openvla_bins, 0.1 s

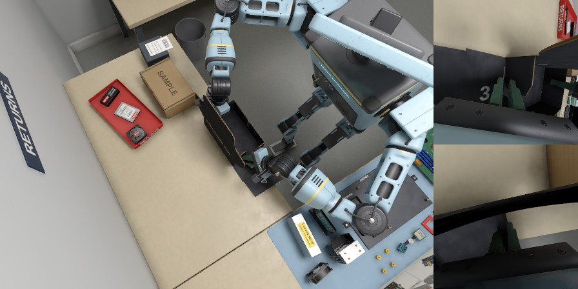R -5 -133 1216, -9 39 92, -53 -80 29, 9. L 123 65 1160, -57 -6 82, -33 -90 -29, 12. Base. Camera 1958, 0 -35 -94

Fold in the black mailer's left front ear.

128 128 128 128 128 128 1 121 123 130 119 130 125 28 128 128 128
